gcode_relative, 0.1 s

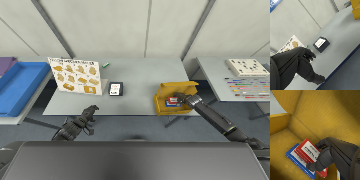R 455 -328 849, 0 0 -100, 100 9 0, 52, tips 13 10 104, 18 76 107, 4 73 105, -12 73 102, -23 74 92. L 311 261 924, 21 -3 -98, -97 14 -21, 62, tips 13 -2 104, 18 -76 105, 3 -77 105, -10 -77 102, -23 -79 90. Base. Head 0 57. Camera 121 0 1527, 54 0 -84, 0 -100 0

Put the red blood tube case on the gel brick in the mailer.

T1 G91 G1 X0.4 Y-0.7 Z-5.0 A0.0 B0.0 C0.0 S36.6
T2 G91 G1 X0.0 Y0.0 Z0.0 A0.0 B0.0 C0.0 S62.4
